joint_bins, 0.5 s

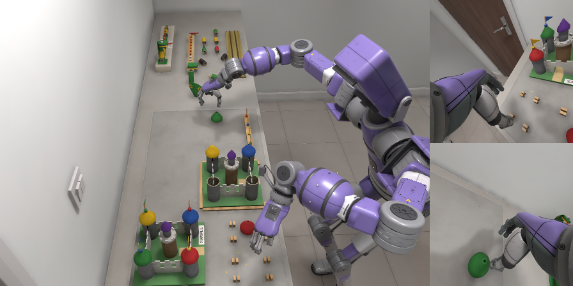R joints 132 82 -112 84 -110 51 -139, 524 -557 931, 0 0 -100, 87 -49 0, 63, tips 15 8 125, 24 86 126, 7 86 126, -10 40 66. L joints 142 45 -110 111 69 -94 108, 538 222 1020, 0 0 -100, -70 -71 0, 63, tips 15 -8 125, 24 -86 126, 6 -86 125, -10 -40 66. Torso joints 399. Base. Camera 796 763 1976, -15 -70 -69, -97 23 -2

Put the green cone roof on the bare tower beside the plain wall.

128 129 128 129 127 128 128 168 128 128 128 128 128 128 128 128 128 128 128 128 128 129 128 129 128 128 128 168 128 128 128 128 128 128 128 128 128 128 128 128 128 108 151 128
